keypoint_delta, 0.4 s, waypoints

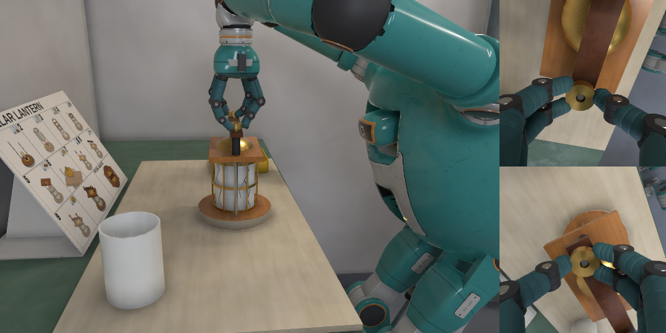R -37 158 900, 0 100 1, 94 0 -33, 18, tips 0 -18 145, 12 17 146, -12 17 146. L -24 158 766, 0 100 0, 96 0 29, 17, tips 0 17 145, 12 -17 146, -12 -18 146. Base. Camera 403, 0 31 95, 100 -1 0

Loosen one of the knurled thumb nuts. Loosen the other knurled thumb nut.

R500499498516500475482500526t500525488i500480492m500482493 L499499501472500510529500488t500475488i500521491m500520492 B500500500
